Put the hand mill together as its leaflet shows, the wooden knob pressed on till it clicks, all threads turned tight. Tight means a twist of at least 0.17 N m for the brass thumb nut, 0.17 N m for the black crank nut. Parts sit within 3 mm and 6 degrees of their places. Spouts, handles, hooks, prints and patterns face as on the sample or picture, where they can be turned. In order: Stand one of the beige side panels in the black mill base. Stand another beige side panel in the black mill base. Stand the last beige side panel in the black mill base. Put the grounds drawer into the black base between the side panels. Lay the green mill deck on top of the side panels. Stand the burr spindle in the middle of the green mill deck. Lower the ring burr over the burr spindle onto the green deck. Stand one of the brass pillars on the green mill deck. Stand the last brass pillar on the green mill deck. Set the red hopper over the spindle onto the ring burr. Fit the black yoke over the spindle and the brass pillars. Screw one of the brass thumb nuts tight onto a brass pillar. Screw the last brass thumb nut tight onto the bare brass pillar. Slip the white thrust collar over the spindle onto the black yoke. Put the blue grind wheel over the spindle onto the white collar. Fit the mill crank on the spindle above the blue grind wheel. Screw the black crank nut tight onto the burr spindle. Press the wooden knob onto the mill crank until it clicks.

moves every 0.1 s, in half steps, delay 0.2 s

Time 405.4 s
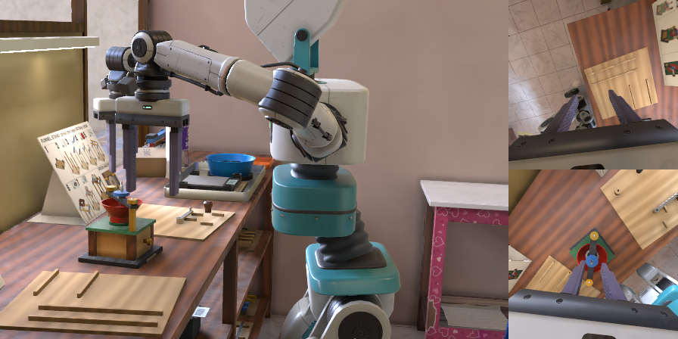C511 R419582690500600500589500546038e461519750 L452571585500600500403500525075e512521545

R534538587500524500500
R537540593502524499500e537508589
R535540594501526497500
R535540594501526497500
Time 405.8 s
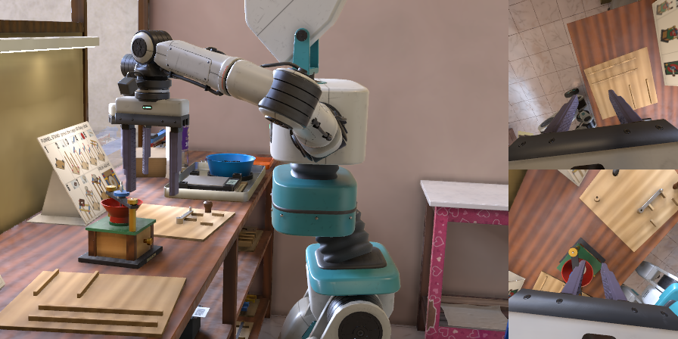C511 R426588707499600500595501531038e466521767 L452571585500600500403500525075e512521545

R536542596502526499500
R537540593500526500500
R537540593502526499500
R535540594502526499500
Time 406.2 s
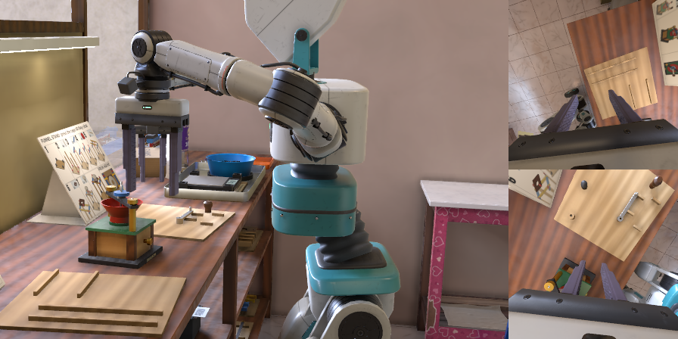C511 R433597727499600501599500512038e476525785 L452571585500600500403500525075e512521545

R535540594502526499500e568524558
R535540594502526499500e573524554
R533544588502524499500e569528547
R531552580502522499500
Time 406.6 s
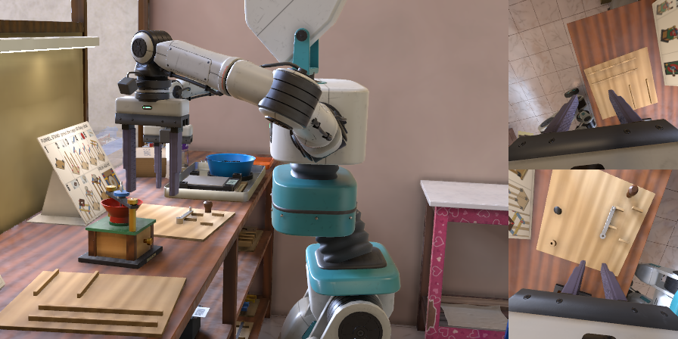C511 R440605745500600501600500494038e491531800 L452571585500600500403500525075e512521545

R521562556502518499500
R511566532500514500500
R504554516500508500500
R502538504502504499500
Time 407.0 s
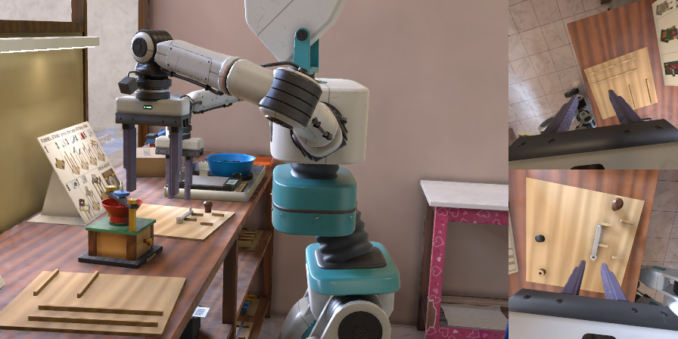C511 R447618763500600502597500476038e504537808 L452571585500600500403500525075e512521545

R500518500
R499506498
hold
R500500500
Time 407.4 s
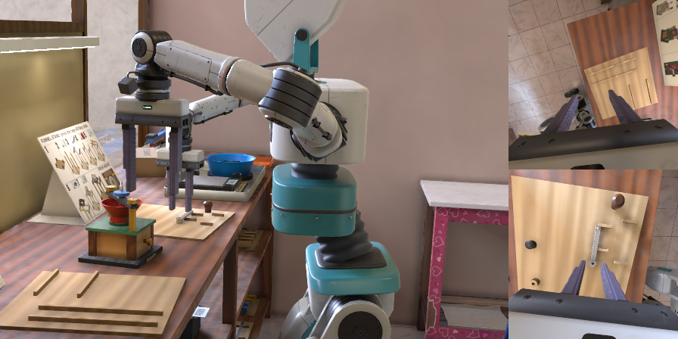C511 R447625764501600502596500474038e503540808 L452571585500600500403500525075e512521545

hold
R500510500
R498522501
R498532501499502503500
R500534500
R500528500500500500500
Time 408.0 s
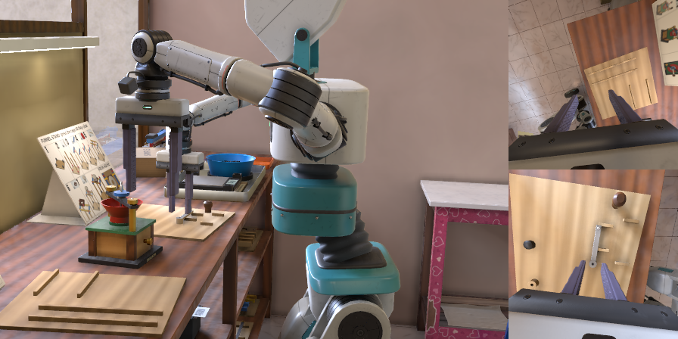C511 R447627764501600502596500474038e503541808 L452571585500600500403500525075e512521545

R500520500
R500510500
hold
hold
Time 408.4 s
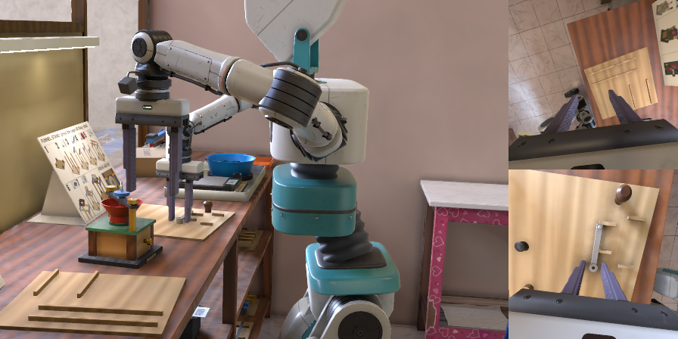C511 R447633764500600502596500473038e502542808 L452571585500600500403500525075e512521545

R500500500500500500470
hold
hold
hold
